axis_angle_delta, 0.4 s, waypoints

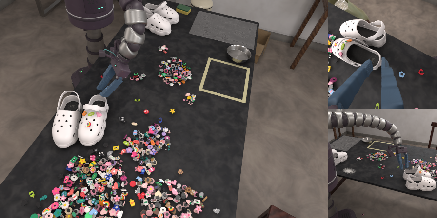R 701 -166 851, -6 -57 -82, -100 5 5, 33. Camera 1534 -354 1733, -53 35 -77, 46 88 9

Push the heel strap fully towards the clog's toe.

position: 1.4 -1.2 1.5; rotation: 0.66 -0.64 -0.40 8.9; gripper: 4.4
